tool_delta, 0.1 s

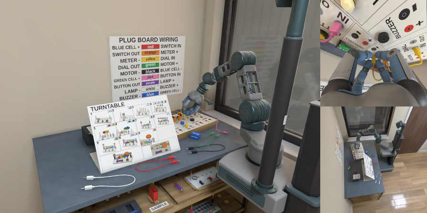R 177 524 1406, -51 86 3, -62 -35 -70, 17, tips 0 -18 157, 18 0 158, 0 18 158, -18 0 157. Base. Camera 610, 1 33 94, 100 -2 0

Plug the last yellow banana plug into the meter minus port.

R502499505502499500485m500483491r517500492 B500500500
